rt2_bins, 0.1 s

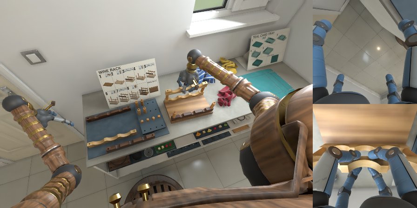R 675 -433 140, -1 -1 -100, 73 68 -1, 35, tips 0 -28 178, 26 -2 178, -2 27 177, -26 2 178. L 638 479 125, 0 0 -100, 0 -100 0, 195, tips 0 110 179, 110 0 179, 0 -110 179, -110 0 179. Base. Head -18 56. Camera 105 -23 941, 53 -17 -83, -30 -95 0

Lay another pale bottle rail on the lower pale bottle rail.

0 128 128 128 128 128 128 203 128 127 128 129 128 128 128 129 128 127 128 128 128 128 128 128 128 128 0 128 128 128 128 128 128 128 128 128 128 128 128 128 128 128 128 128
